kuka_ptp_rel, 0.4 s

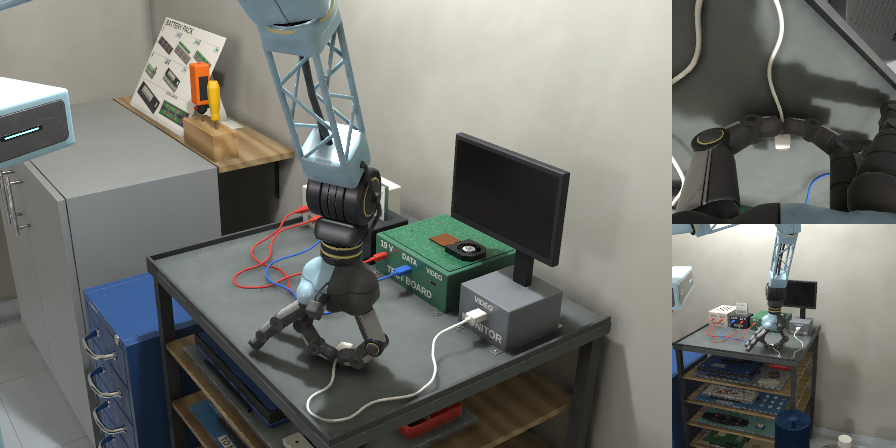R joints -15 67 31 107 -69 29 -90, 504 384 5, -4 0 -100, -100 -9 4, 0, tips 0 -14 157, 30 122 159, 0 8 160, -30 121 161. Torso joints 679. Base. Camera 1010 -476 676, -46 79 -41, 86 51 0

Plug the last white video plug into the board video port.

PTP_REL {A1 1.58, A2 -2.37, A3 4.20, A4 -0.24, A5 4.35, A6 2.92, A7 1.18}
SET_index({index_x 0.0, index_y -5.0, index_z 4.3})
SET_ring({ring_x 0.0, ring_y -2.4, ring_z 1.3})
SET_torso({t1 1.4})
